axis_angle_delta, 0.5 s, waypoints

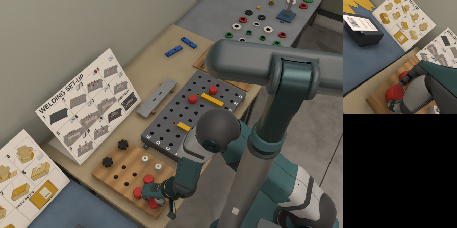R 17 449 888, 0 -1 -100, -6 100 -1, 20, tips 15 22 124, 14 70 125, 6 43 71. Base. Camera -366 183 2050, 53 27 -80, 45 -89 0

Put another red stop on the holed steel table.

position: 7.1 -0.2 5.0; rotation: 0.02 0.01 -1.00 8.9; gripper: 0.5; thumb: 0.2 2.5 -0.7; index: 0.5 -2.6 -0.8; middle: 0.0 0.0 -0.5
base: 0.0 0.0 0.0
